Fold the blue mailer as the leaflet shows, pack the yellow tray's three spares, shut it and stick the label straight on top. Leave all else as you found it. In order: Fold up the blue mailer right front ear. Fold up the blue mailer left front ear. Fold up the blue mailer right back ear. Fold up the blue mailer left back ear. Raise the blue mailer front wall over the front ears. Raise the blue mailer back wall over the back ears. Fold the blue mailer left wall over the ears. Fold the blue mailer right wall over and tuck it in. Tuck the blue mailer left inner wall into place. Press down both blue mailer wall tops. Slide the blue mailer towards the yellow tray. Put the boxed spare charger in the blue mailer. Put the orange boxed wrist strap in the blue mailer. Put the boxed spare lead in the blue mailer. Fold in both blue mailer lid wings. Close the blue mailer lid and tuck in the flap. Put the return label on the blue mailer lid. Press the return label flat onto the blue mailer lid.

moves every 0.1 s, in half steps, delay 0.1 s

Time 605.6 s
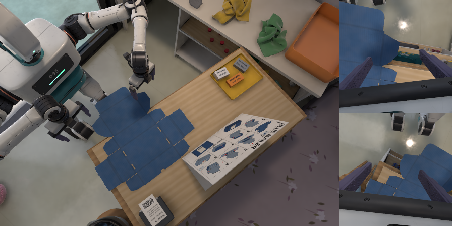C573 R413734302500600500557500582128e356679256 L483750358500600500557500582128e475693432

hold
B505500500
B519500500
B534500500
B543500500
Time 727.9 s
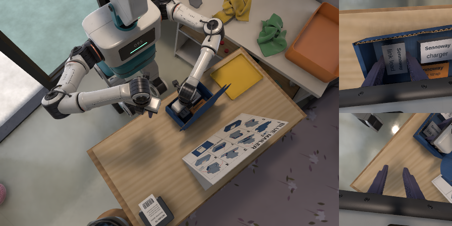C573 R487726316500600500595500470040e415678309 L533774335500600500574500568055e562693403

hold
R503500477505506496500 L500474500
R510500433514516490500 L500426500
R529500409526526484500 L503392504500498500500
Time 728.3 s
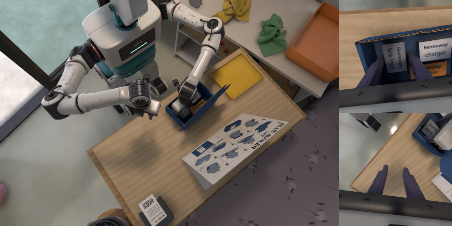C573 R488726312502600503594499467040e415679309 L533770336500600500574500568065e562692403

R557500412533534479500 L505384512500494500500
R584500433535540476500 L516394529500482500500e499446536
R605500455535542476500 L532408551500466500500e513448557
R616498481533538476500 L552422565502450501500e525456569
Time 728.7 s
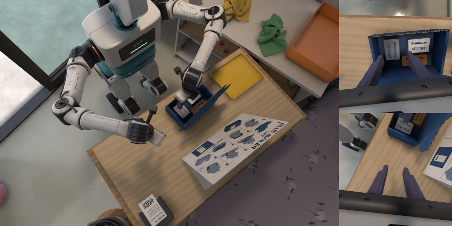C573 R502726295521594525582497442040e421686306 L536745340501600499566500575065e561681409

R620498513527532478500 L567430566502440501500
R592498523517522484500 L578438563502432501500
R544500516508512493500 L584444560502428501500
R511498506502504496500 L588448553500428500500
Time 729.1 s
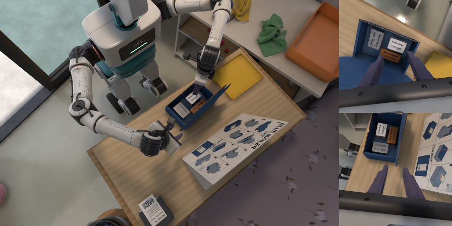C573 R523726297538585536568500427040e433691306 L550730354500600499525501597065e567673425

L589452546500428500500e505482550
L592458532502426501500
R502500501 L593468512503426499500
L589484481501428498500
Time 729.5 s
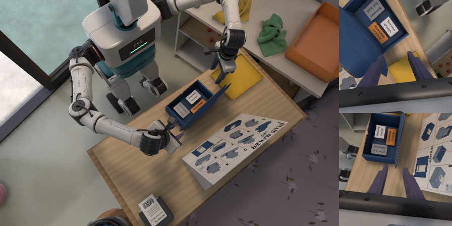C573 R523725297539585535567500426040e433691306 L570720363499600499469500595065e569671436

L582502446501434498500
L561510444501452498500
L527510469499478497500
hold
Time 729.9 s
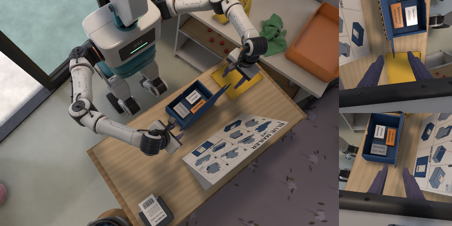C573 R524726297539585535567500426040e433691306 L585720355499600500432499574065e566673425

L500500500
hold
hold
hold
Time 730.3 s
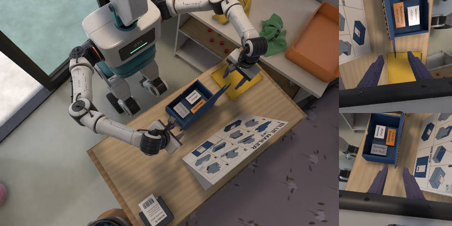C573 R524726297539585535567500426040e433691306 L586720355500600499432500574065e566673425

L499500497
hold
L501500498
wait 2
R511524508 L500530500500500500475
